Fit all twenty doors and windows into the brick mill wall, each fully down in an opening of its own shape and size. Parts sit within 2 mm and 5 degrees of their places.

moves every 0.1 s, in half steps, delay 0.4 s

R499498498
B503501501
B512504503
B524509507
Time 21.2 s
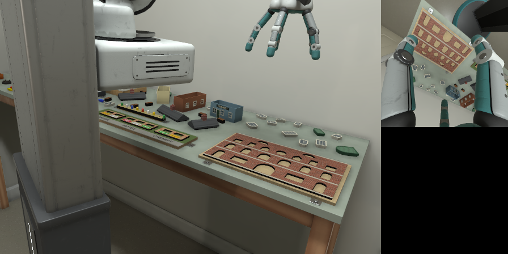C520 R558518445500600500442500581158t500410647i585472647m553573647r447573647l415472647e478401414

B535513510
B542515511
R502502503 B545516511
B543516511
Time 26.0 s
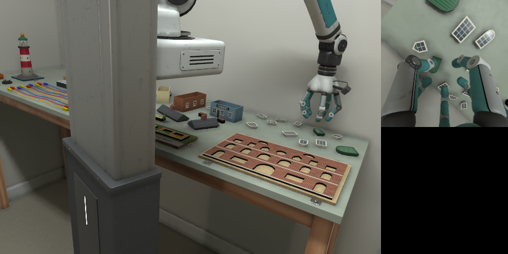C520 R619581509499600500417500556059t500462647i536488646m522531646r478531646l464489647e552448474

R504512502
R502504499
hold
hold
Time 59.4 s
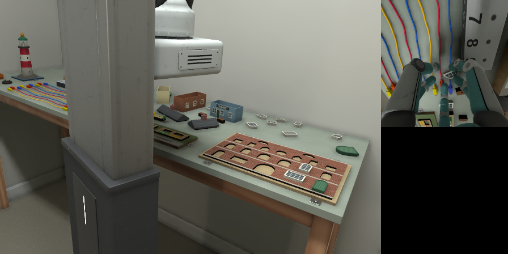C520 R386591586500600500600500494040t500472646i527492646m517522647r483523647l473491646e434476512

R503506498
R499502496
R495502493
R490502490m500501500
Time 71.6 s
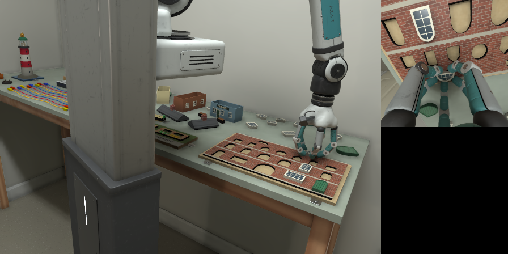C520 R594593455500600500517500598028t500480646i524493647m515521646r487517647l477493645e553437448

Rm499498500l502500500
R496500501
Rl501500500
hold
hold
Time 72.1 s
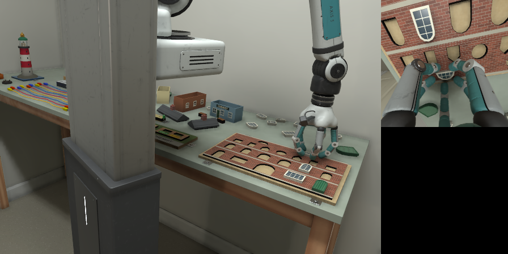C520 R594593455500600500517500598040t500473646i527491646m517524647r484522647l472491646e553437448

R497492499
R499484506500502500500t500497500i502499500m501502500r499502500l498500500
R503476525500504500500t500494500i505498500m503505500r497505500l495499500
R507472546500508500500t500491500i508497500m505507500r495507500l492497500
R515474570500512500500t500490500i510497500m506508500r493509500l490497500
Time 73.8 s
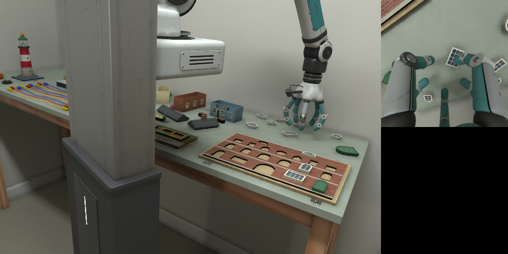C520 R604586503500600499545501589075t500454646i544486646m527537646r473537647l457486646e549443474

R504508519
R502502506
hold
hold
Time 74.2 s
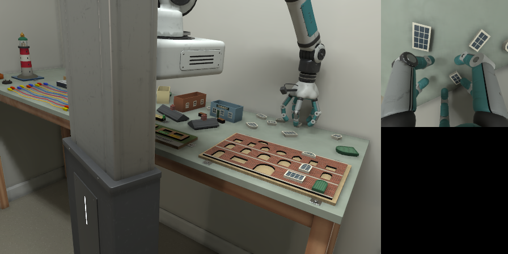C520 R608590523500600499556501583076t500454646i544486646m527537646r473537647l457486646e549453483

R499498496
hold
hold
hold
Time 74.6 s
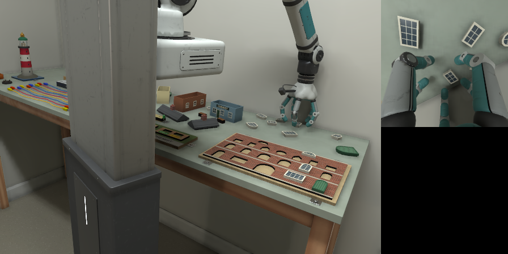C520 R608591526500600500557500582076t500454646i544486646m527537646r473537647l457486646e549455485

R501498497
hold
R499498496
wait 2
R501506497
R501514497
R499516496
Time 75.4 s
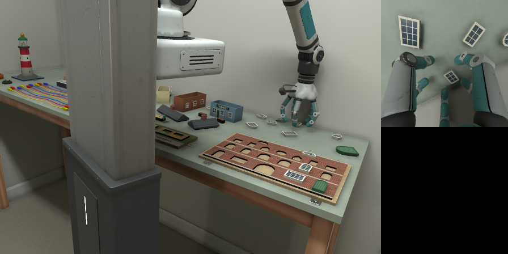C520 R608591526500600500557500582076t500454646i544486646m527537646r473537647l457486646e550455485

R501510497
R503504493
R504500488
R506498481
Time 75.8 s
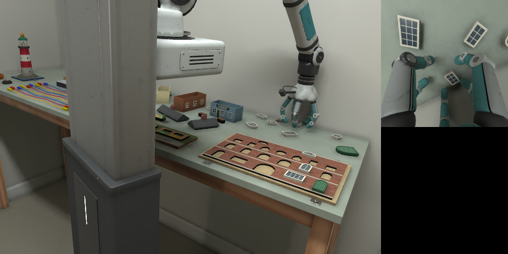C520 R608593525500600500557500582076t500454646i544486646m527537646r473537647l457486646e550456485

R508496477
R511498473
R511498473
R511498473
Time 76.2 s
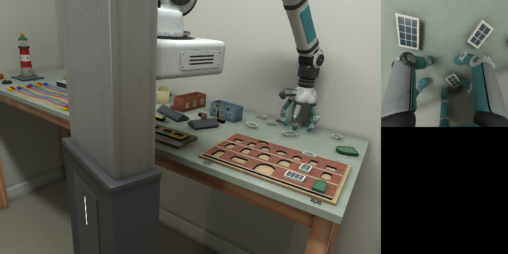C520 R609594524500600500557500582076t500454646i544486646m527537646r473537647l457486646e551457484

R511498473
R509498474
R510498476
R510498479
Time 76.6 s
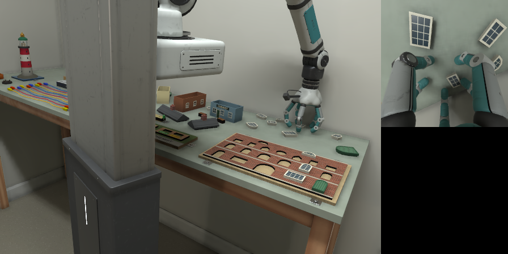C520 R611594519500600500557500582076t500454646i544486646m527537646r473537647l457486646e552457482

R506498484
R503492491
R501488497500498500500t500501500i499500500m499499500r501498500l501500500
R501484504500492500500t500505500i495502500m497496500r503495500l505501500
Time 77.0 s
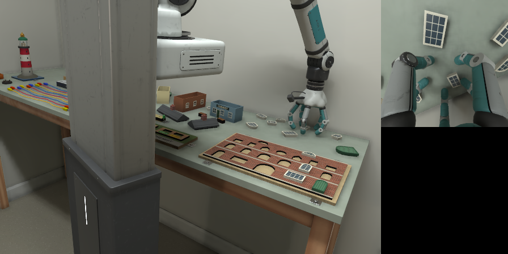C520 R613594514500600500557500582076t500454646i544486646m527537646r473537647l457486646e554456479

R500482507500484500500t500508500i492503500m495493500r505493500l508503500
R502486513500476500500t500510500i490503500m494492500r506492500l510503500
R503492515500472500500t500510500i490503500m494492500r503496500l509503500
R505496518500472500500t500505500i496501500m497496500r503496500l505502500
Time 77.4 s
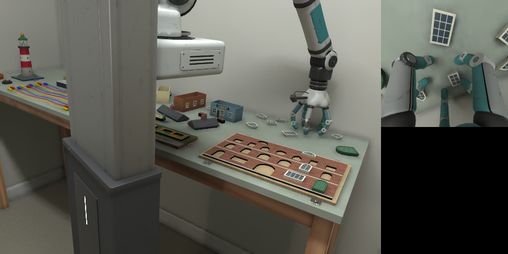C520 R615593512500600500556500583075t500454646i544486646m527537646r474537647l457486646e554455478

R505498518500474500500t500501500m499499500r501499500l501500500
R505500514500482500500t500503499i496502498m497496498r504494498l505502498
R503500508500490500500t500501500i499500500m499499500r501499500l501500500
R502498503t500501500i498501500m499498500r501498500l502501500
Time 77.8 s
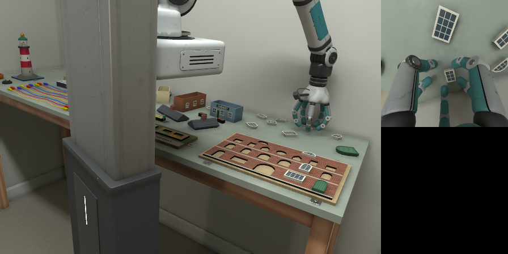C520 R615591515500600500542500591055t500465646i534489646m521529647r479529647l467489647e553455479

Rt500502499i497501499m498497499r502497499l503501499
Rt500499500i501500500m501501500r500501500l499500500
Rt500502499i497501499m498498499r502497499l503501499
R499498498t500502500
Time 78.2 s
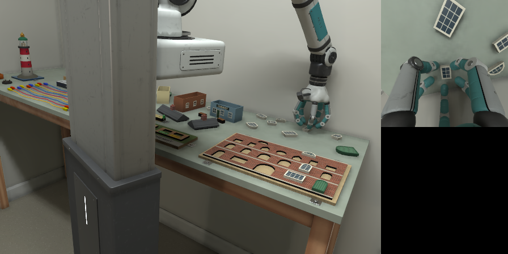C520 R616591518500600500530500595047t500468646i530490646m519526646r481526646l470490646e553457480

R497498499500510500500
R498500501500522500500t500498501i502499501m502502501r498502501l497499501
R497500502500528500500
R497502502500528500500t500498501
R497508499500518500500
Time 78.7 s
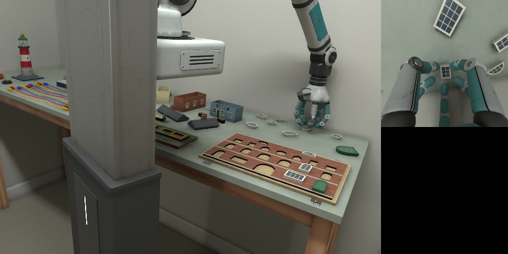C520 R617591518500600500529500596043t500470645i528491645m517524645r483523645l473491645e553457480

R499514498502508499500
R499514498502504499500
R499512498t500502500r501499500l501500500
R499508498t500505500i497501500m498497500r503497500l504501500
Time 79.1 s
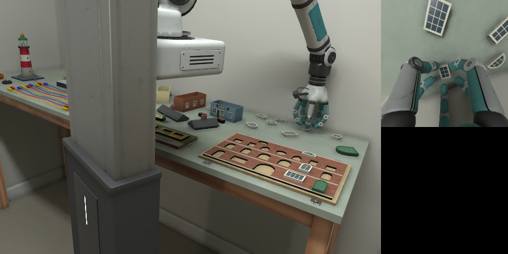C520 R616591519500600500544500590046t500469646i529490646m518525646r482524646l471491646e553458481

R499504498t500505500
Rt500505500i496501500m498497500r503496500l504501500
Rt500505500i496501500m498497500r503496500l504501500
Rt500503500m498497500r501498500l504501500
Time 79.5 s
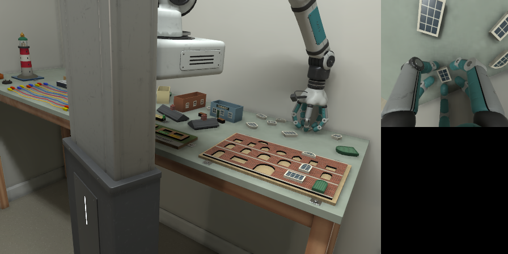C520 R616595519500600500550500587047t500469647i530490646m519526646r482525646l470490646e554460481

Rt500500499i496501500m498497500r500500499l504501500
Ri496501500m497497500r499500499l504502500
Ri496501500m497497500l504502500
Ri496502500m497497500l504502500
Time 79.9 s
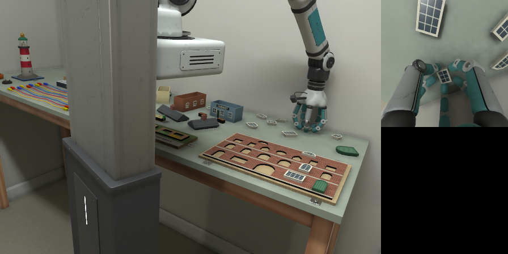C520 R616595519500600500550500587037t500475647i526491646m516522646r484522647l475492646e554460481

Ri496502500m498496500l504501500
Ri501500500m499498500l500499500
R501492497t500503499i496501498m498497498r503496499l504501498
R498484494r503496498l505502497
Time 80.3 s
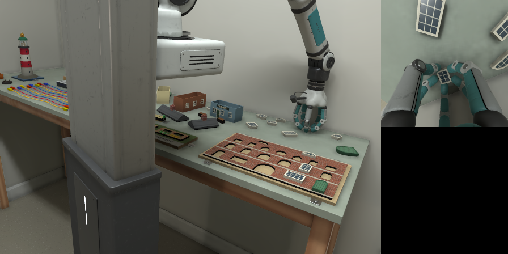C520 R616595519500600500550500587036t500474646i522492646m514519646r484523647l479493646e554460481

R492472478500498500500
R487466460500496500500
R479468434500494500500
R472474414500494500500l504501498
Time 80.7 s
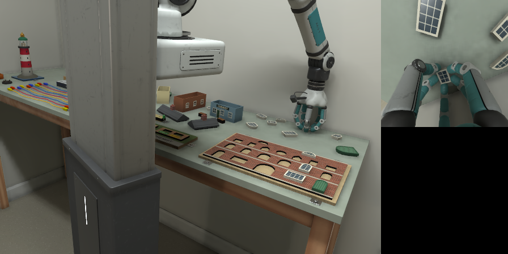C520 R616595519500600500550500587034t500474646i521493647m513517647r483522646l480493647e554460481

R469478402500492500500
R467482399498492501500
R466486397498492501500
R467490396500492500500
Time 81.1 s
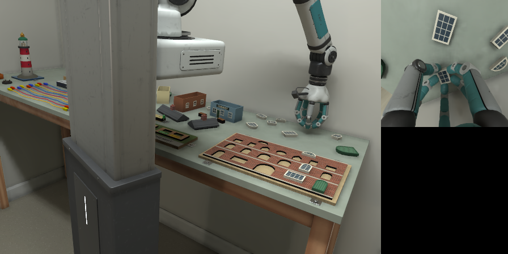C520 R614589511500600500547500588033t500475646i520494646m513517646r484522646l481494646e552452477

R467494396500492500500
R466498397498490501500
R466500397498490501500
R466504397500492500500
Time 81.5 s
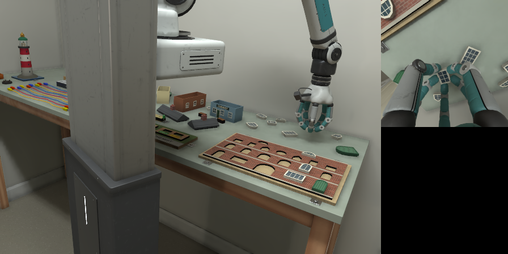C520 R608586493500600500543500590033t500475646i520494646m513517646r484522646l481494646e551440467

R467506399500492500500
R467510403498492501500
R473514419498494501500
R480516439500496500500
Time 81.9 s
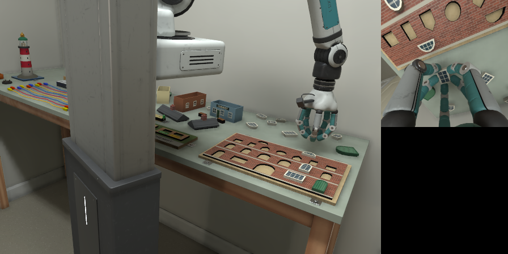C520 R600585468500600500536500593033t500475646i520494646m513517646r484521646l481494646e550434455

R487514463
R494508485497498499500
hold
R497500499
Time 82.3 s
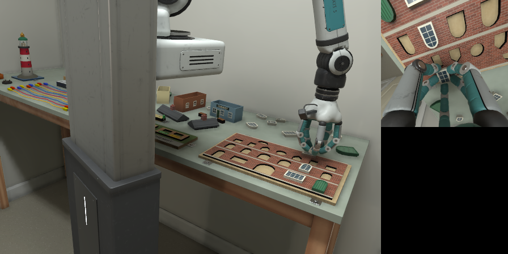C520 R594587450500600500531500595033t500475646i520494646m513517646r484521646l481494646e551432444

hold
hold
hold
hold
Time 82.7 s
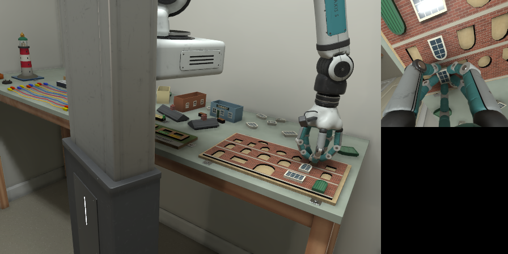C520 R592590443500600500529500596033t500475646i520494646m513517646r484521646l481494646e552433441

R498498501
R497498502
hold
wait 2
R500504500
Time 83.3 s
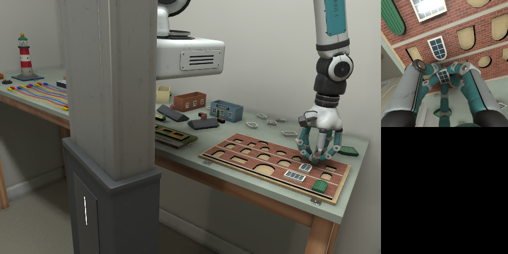C520 R592590443500600499529501596033t500475646i520494646m513517646r484521646l481494646e552433441

R501508497i498501499m499499499r501497499l503501499
R501510497t500501500i499500500m499500500r500499500l501500500
R499508498t500499500i501500500m500501500r500501500l499500500
R498506501r500501500
Rt500499500i501499500m501501500r500501500
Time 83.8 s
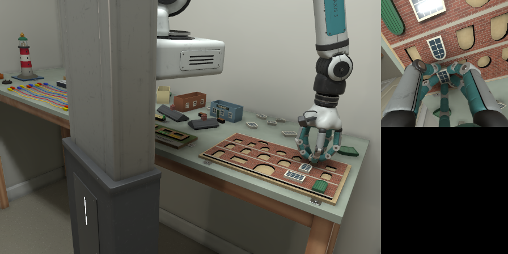C520 R592590444500600499529501596033t500475646i520494646m513517646r484521646l481494646e552434442

R499500498t500499500i501499500m501501500r499501500l499500500
R499500498t500497500i503499500m502503500r498502500l497499500
Rt500496500i504499500m502503500r498503500l496499500
Rt500498500i506498500m503505500r499502500l494498500
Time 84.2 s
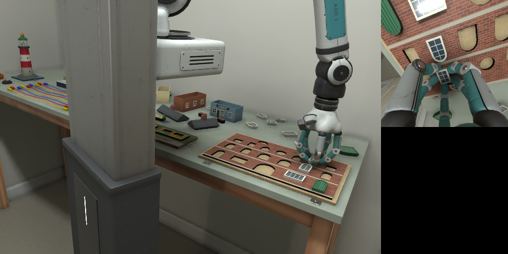C520 R592592443500600499529501596035t500474646i521494646m513518646r484523646l480493647e553435441

Ri505498500m503504500l494498500
Rr500499500
hold
R497492499
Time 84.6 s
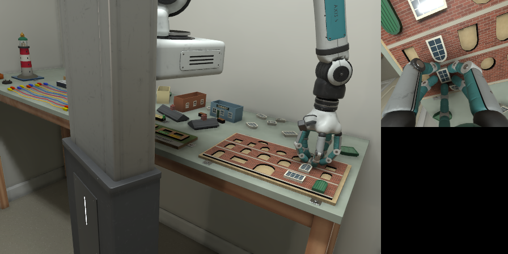C520 R592593443500600499529501596040t500471646i523493646m515520646r482524646l477493646e553436441

R498484501502502499500
R507472510502506499500
R518464522500510500500
R532468543500518500500
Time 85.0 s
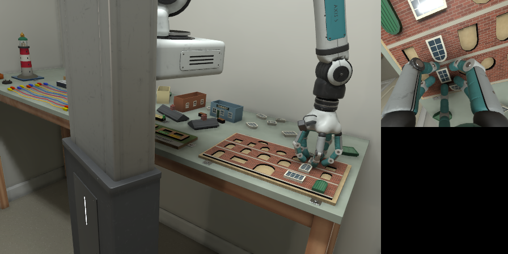C520 R592593443500600499529501596044t500470646i528491646m517524646r482525646l472491646e553436441

R547476560500528500500
R554484572500532500500
R558490577500534500500
R559494578500536500500
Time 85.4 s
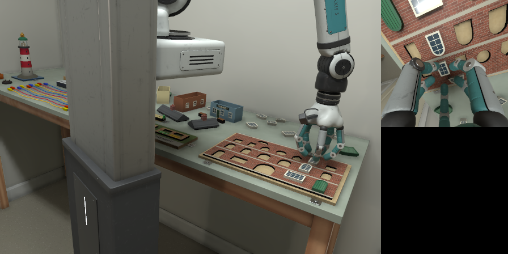C520 R594588446500600500533500594044t500470646i528491646m518524646r482524646l471491646e551432443

R560496580502536499500
R560500580502536499500
R561504577502536499500
R561508577502536499500
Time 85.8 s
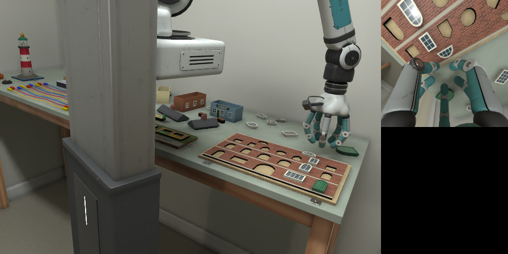C520 R605584460500600499553501585044t500470646i528491646m518524646r482524646l471491646e552435451

R559510578502536499500
R559514578500534500500
R560516576500534500500
R550518565502530499500
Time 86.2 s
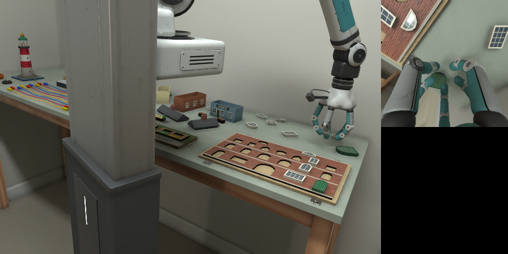C520 R618584478500600500574500567044t500470646i528491646m518524646r482524646l471491646e555444459

R538516552502524499500
R523512530502514499500
R512508514502506499500
hold
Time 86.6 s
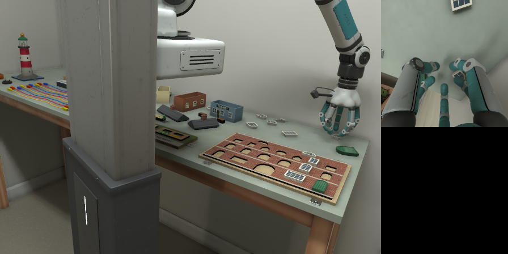C520 R632588495499600499589501545044t500470646i528491646m518524646r482524646l471491646e560458467

hold
hold
hold
R499506498
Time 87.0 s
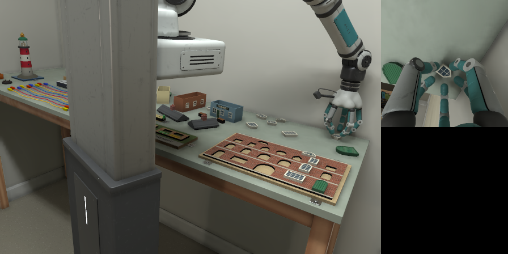C520 R638591503499600500594501534044t500470646i528491646m518524646r482524646l471491646e562468471

R499514498
R499518498
R499514498t500502500i499500500m499500500r501499500l501500500
R499508498t500505500i496501500m498497500r503497500l505501500
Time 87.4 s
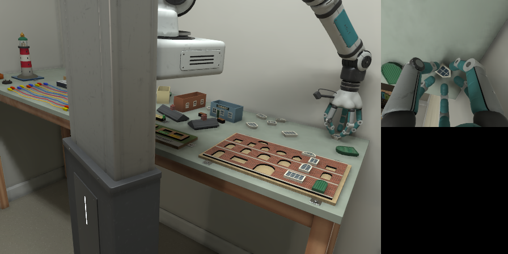C520 R638591503500600500594500534044t500470646i528491646m518524646r482524646l471491646e562468471

R498504497
R498502497t500505500i496502500m498497500r503497500l505502500
Rt500505500i496502500m498497500r502496500l505502500
Rt500505500i495502500m498497500r502496500l505502500
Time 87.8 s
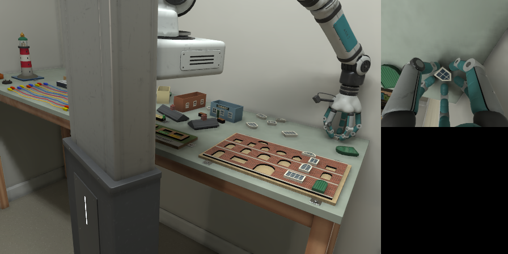C520 R638595503499600500594500534042t500471646i528491646m517524646r482524646l472491646e562471471

Rt500503500i495501500m499499500r502496500l505502500
Rt500499500i495501500m500501500r500501500l500500499
R497492499t500502499i498500499m499498499r501499499l503501498
R495486496t500505498i496501498m496495498r503496498l507502497
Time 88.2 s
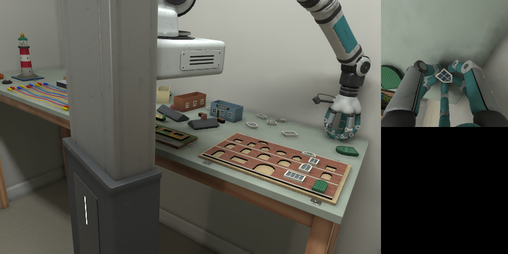C520 R638595502500600500594500534032t500477647i523493647m515521646r486520646l477493647e562471471

R485474486499498498500
R472466473499494498500i496501498r503495498
R453466457500490500500r503496498l505501498
R440472442501488502500
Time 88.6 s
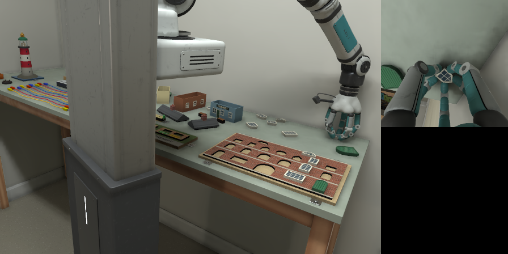C520 R638595502500600500594500534033t500478647i520494647m515521647r486520647l478493647e562471471

R431478431500484500500
R427482429500482500500
R424486429500484500500
R424490429498484501500
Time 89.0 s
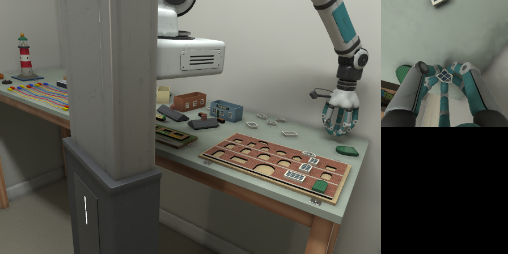C520 R630589496500600500592500539030t500479647i520494647m515520647r486519647l479493647e560460469

R423494427499482503500
R423496427499482503500
R424500426500484500500
R424504429500484500500
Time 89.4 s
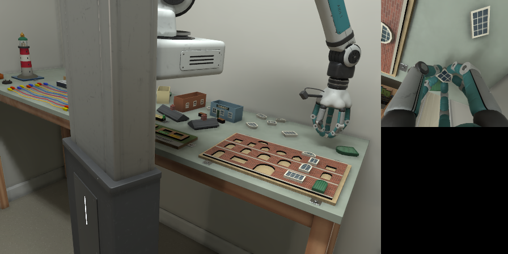C520 R615585481501600500586499550030t500479647i520494647m515520647r486519647l479493647e555444462

R425506430498484501500
R429510432498484501500
R440514442500486500500
R455516456500488500500
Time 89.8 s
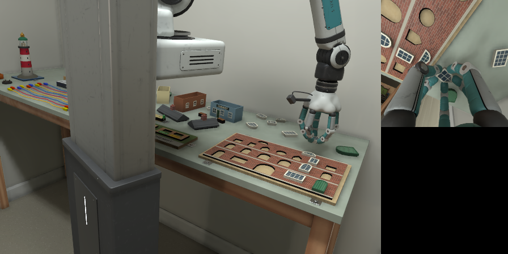C520 R599585465500600500579499561030t500479647i520494647m515520647r486519647l479493647e550434454

R473512475
R486510487
hold
hold
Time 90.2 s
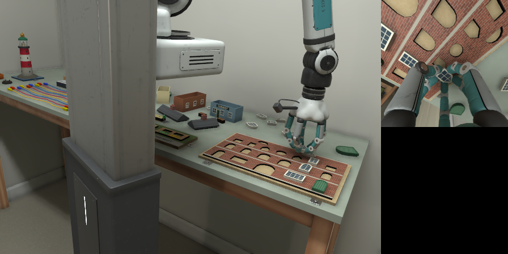C520 R586588453500600500573500569030t500479647i520494647m515520647r486519647l479493647e548430447

hold
R497502499500496500500
R499508498500492500500t500503498m498496498r502497498l504501498
R499510498t500501500i499500500m499499500r501499500l501501500
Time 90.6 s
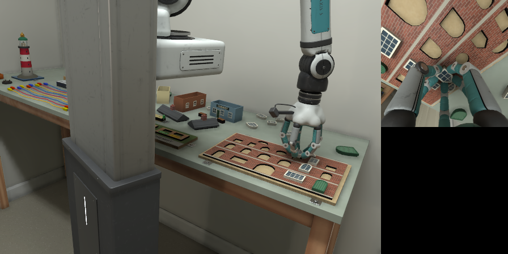C520 R582590449500600500571500571030t500479647i520494647m515520647r486519647l479493647e549431445

R499508498t500499500i501500500m500501500r500501500l499500500
R497506499r500501500
Rt500499500i501500500m501501500r499501500
R499500498t500499500i501499500l499499500
